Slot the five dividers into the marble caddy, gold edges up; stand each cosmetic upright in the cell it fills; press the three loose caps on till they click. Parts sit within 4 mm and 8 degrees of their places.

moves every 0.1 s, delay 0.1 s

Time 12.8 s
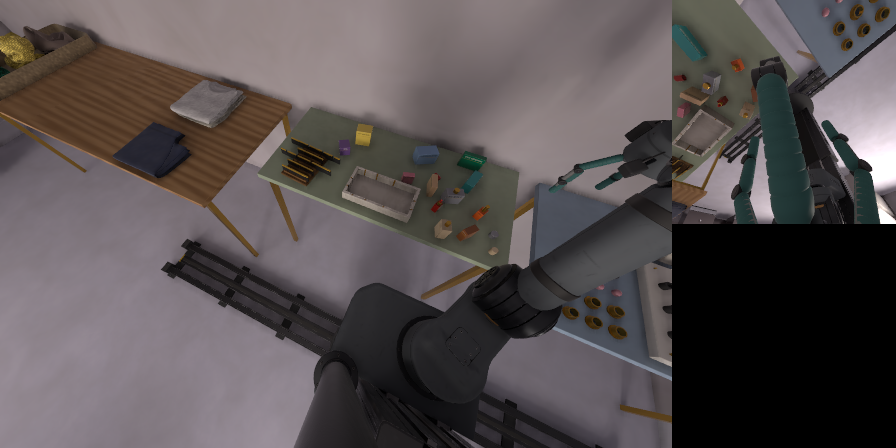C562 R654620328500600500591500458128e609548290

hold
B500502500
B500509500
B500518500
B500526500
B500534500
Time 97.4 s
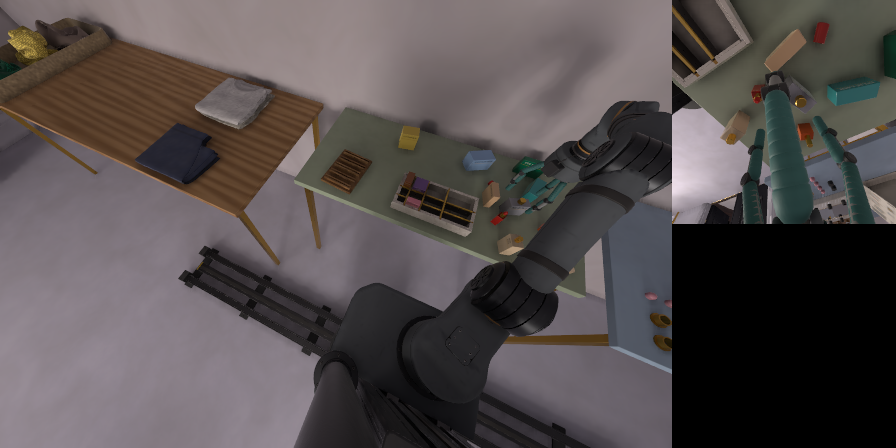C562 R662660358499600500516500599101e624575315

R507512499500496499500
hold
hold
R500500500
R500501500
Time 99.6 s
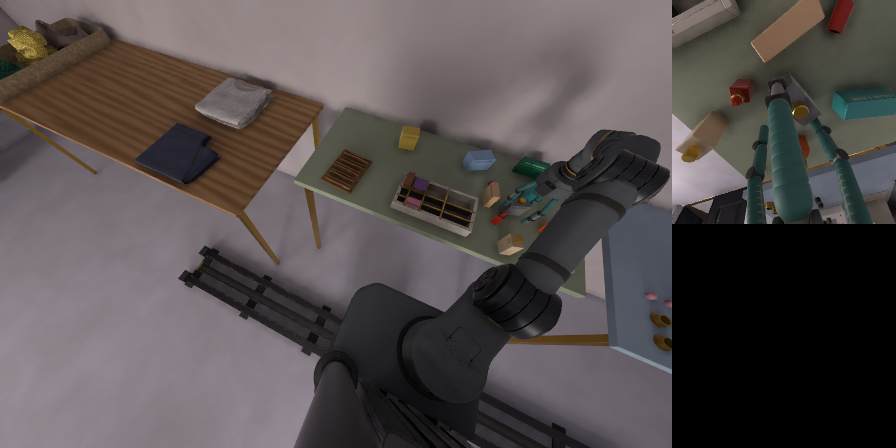C562 R667677356500600500507500600083e628584316

R500491500
R499480500
R495467500501501500500
R489459500501502500500
R477458500500503500500
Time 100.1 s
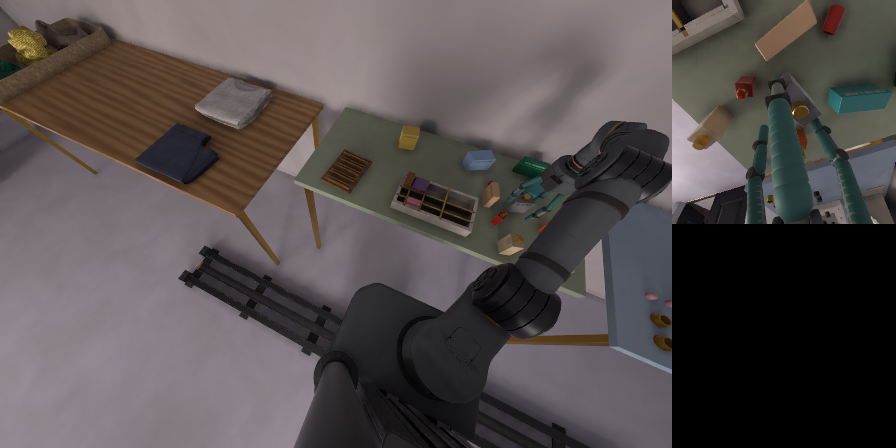C563 R666669356500600500508500600083e626580315

R466463501499504500500
R457472502499506500500
R452481502500506501500
R449489503500506501500
R448494502499507501500
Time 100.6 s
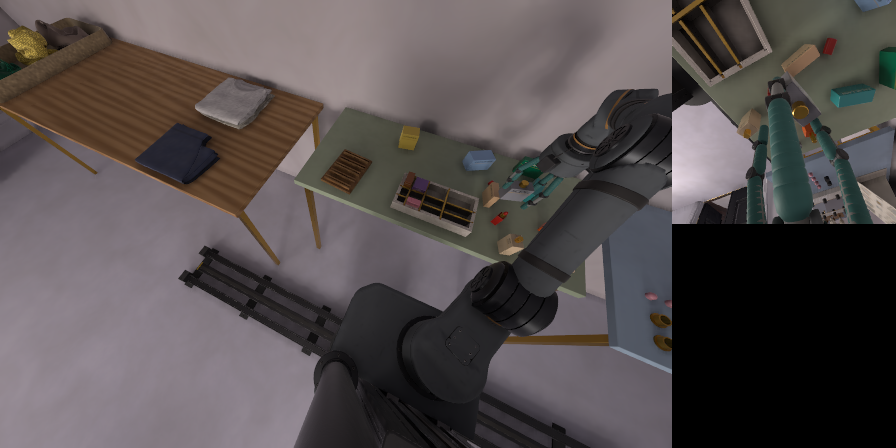C562 R648651357501600500516499599083e613561311

R448498502499507501500
R448500502500507501500
R448501502500507501500
R448501502500507500500
R448503503500506500500
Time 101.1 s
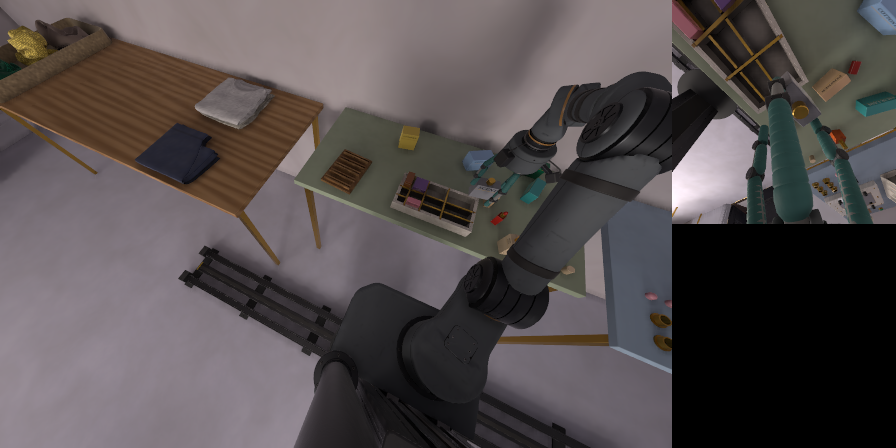C562 R619650358501600500530500595083e596551310

R448506503500506501500
R451511502500506501500
R456515501500506501500
R469518501500504501500
R483519501500502500500
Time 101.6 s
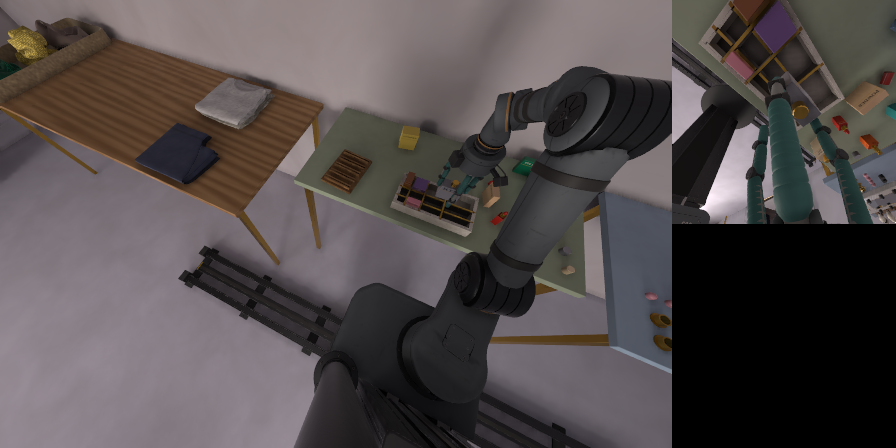C562 R593655359501600500541499591083e582548311

R494512500
hold
hold
R500499500
hold
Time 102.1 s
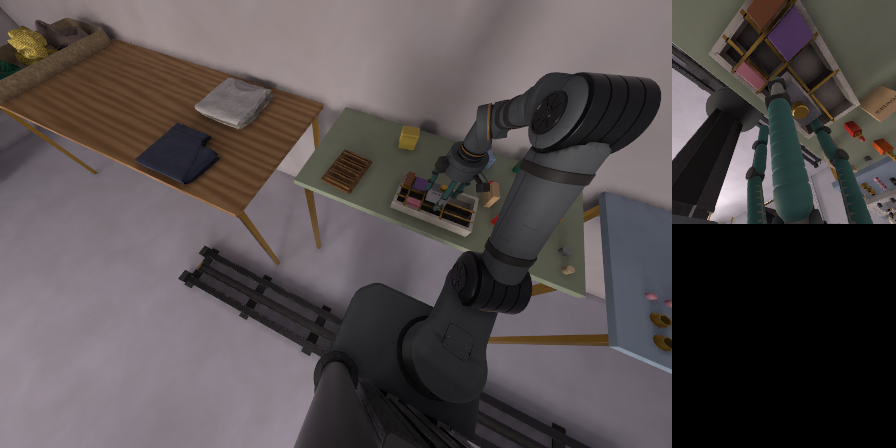C562 R588661360501600500543500590083e580549314

hold
R500502500
R500506501500501500500
R500510501
R500513501
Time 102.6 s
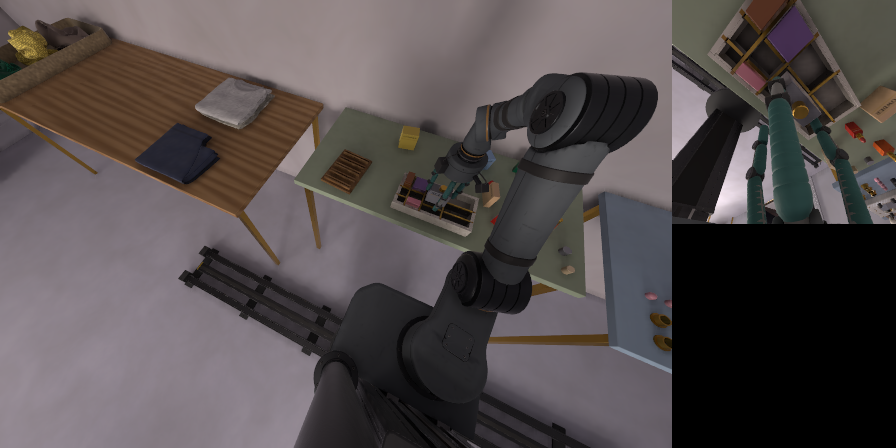C562 R588662360501600500543500590083e580550315

R500512500
R500511500
R500512500
R500514500
R500515500
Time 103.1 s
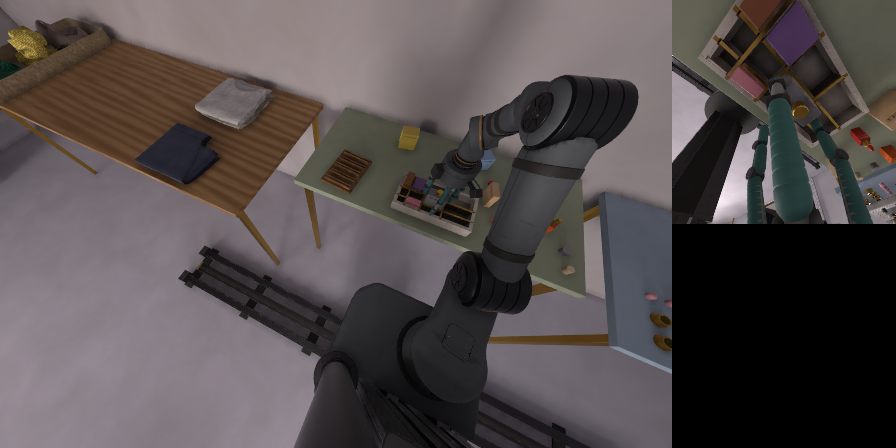C562 R588669360501600500544500590083e580553319

R500514500
R500508499
hold
hold
hold
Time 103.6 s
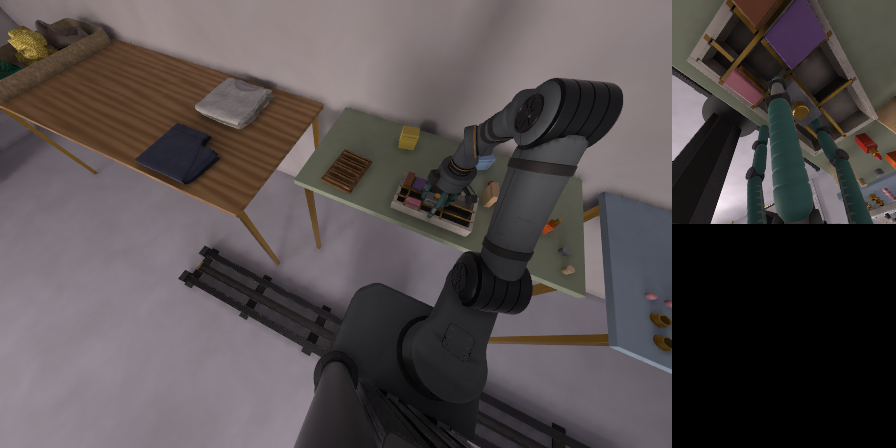C562 R588675360501600500543499590083e581556322

hold
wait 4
R500501500500500500510
R500501500500500500508
hold
hold
